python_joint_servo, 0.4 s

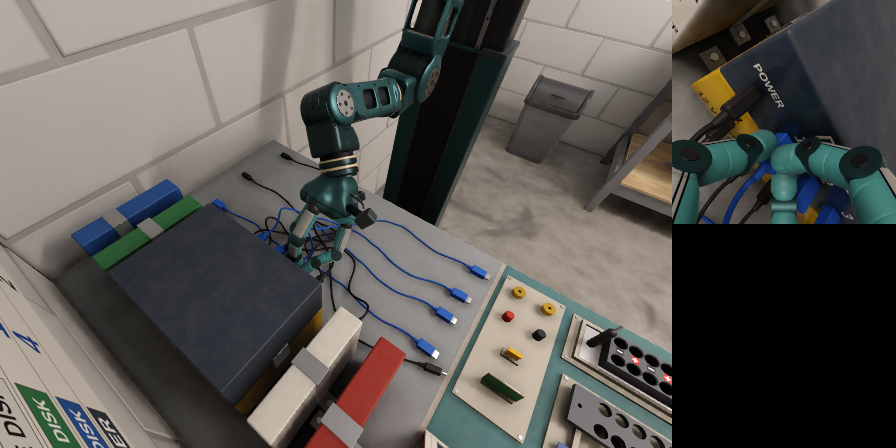R joints 4 10 95 34 -82 45, 584 33 113, 75 -3 -66, 31 -87 39, 4, tips 0 -14 152, 0 0 144, -14 8 152. Torso joints 752. Base. Camera 779 236 542, -53 -36 -77, -59 81 3
arm.servo_j([0.062, 0.174, 1.665, 0.597, -1.439, 0.786])
arm.gripper.move(0.004)
arm.move_thumb(0.000, -0.014, 0.152)
arm.move_index(0.000, 0.000, 0.144)
arm.move_middle(-0.014, 0.008, 0.152)
torso.move(0.752)
base.move(0.000, 0.000, 0.000)

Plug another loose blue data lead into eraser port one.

arm.servo_j([0.062, 0.145, 1.706, 0.596, -1.438, 0.787])
arm.gripper.move(0.000)
arm.move_thumb(0.000, -0.013, 0.151)
arm.move_index(-0.001, -0.001, 0.143)
arm.move_middle(-0.012, 0.007, 0.151)
